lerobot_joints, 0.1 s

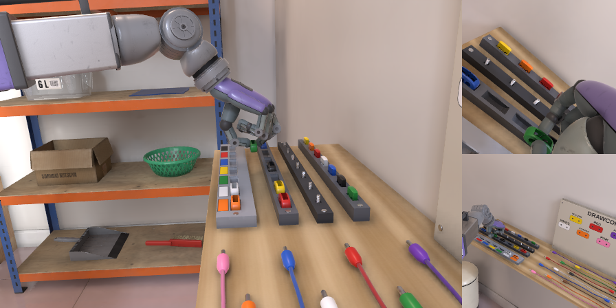R joints -34 94 102 -14 -59 25, 635 370 40, 0 0 -100, 97 23 0, 0, tips 18 38 103, 19 61 104, 6 33 74, -8 29 67, -17 30 60. Torso joints 501. Base. Camera 740 -242 212, -22 94 -28, 98 21 -5
{"j1.pos": -34.3, "j2.pos": 94.0, "j3.pos": 101.9, "j4.pos": -14.4, "j5.pos": -59.4, "j6.pos": 24.7, "grip.pos": 0, "thumb_x.pos": 17.8, "thumb_y.pos": 38.2, "thumb_z.pos": 103.1, "index_x.pos": 18.8, "index_y.pos": 61.4, "index_z.pos": 103.8, "middle_x.pos": 6.4, "middle_y.pos": 33.0, "middle_z.pos": 74.0, "ring_x.pos": -8.0, "ring_y.pos": 29.1, "ring_z.pos": 67.1, "little_x.pos": -17.4, "little_y.pos": 30.4, "little_z.pos": 59.8, "t1.pos": 500.9, "forward.pos": 0.0, "left.pos": 0.0, "turn_left.pos": 0.0}

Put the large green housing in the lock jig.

{"j1.pos": -30.4, "j2.pos": 94.3, "j3.pos": 64.5, "j4.pos": -11.9, "j5.pos": -59.0, "j6.pos": 20.1, "grip.pos": 0, "thumb_x.pos": 17.9, "thumb_y.pos": 40.6, "thumb_z.pos": 101.9, "index_x.pos": 19.2, "index_y.pos": 58.9, "index_z.pos": 103.1, "middle_x.pos": 6.4, "middle_y.pos": 32.6, "middle_z.pos": 74.8, "ring_x.pos": -8.2, "ring_y.pos": 29.1, "ring_z.pos": 65.3, "little_x.pos": -16.8, "little_y.pos": 30.5, "little_z.pos": 60.6, "t1.pos": 500.9, "forward.pos": 0.1, "left.pos": 0.0, "turn_left.pos": 0.0}
